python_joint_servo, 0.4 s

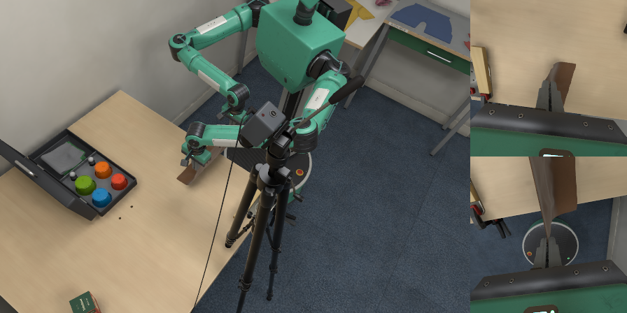R joints 79 7 -89 106 -101 93 79, 433 90 193, 0 -1 -100, 32 -95 1, 2. L joints 98 29 -112 80 -79 73 -113, 681 176 194, 0 -1 -100, 32 -95 1, 2. Torso joints 622. Base. Camera 1139 850 1418, -41 -42 -81, -80 59 11
right.servo_j([1.380, 0.120, -1.546, 1.844, -1.755, 1.630, 1.387])
right.gripper.move(0.002)
left.servo_j([1.719, 0.510, -1.963, 1.405, -1.378, 1.275, -1.975])
left.gripper.move(0.002)
torso.move(0.622)
base.move(0.000, 0.000, 0.000)

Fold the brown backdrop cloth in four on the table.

right.servo_j([1.347, 0.035, -1.580, 1.778, -1.796, 1.606, 1.412])
right.gripper.move(0.000)
left.servo_j([1.695, 0.586, -1.981, 1.457, -1.415, 1.240, -1.994])
left.gripper.move(0.000)
